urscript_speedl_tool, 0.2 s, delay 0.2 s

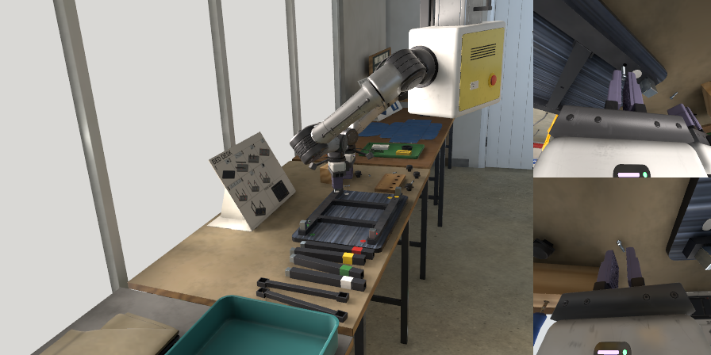R 298 699 2029, 0 100 0, -32 -1 -95, 16. L 231 682 1868, 0 100 0, -8 0 100, 8. Base. Camera 754, -2 32 95, 100 8 0

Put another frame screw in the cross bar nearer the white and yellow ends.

speedl(in_tool([0.000, 0.000, 0.000, 0.00, 0.00, 0.00]), a=5) # right
rq_move(211) # right
speedl(in_tool([0.000, 0.004, 0.006, 0.00, 0.00, 0.00]), a=5) # left
rq_move(255) # left
set_base([0.000, 0.000, 0.00])
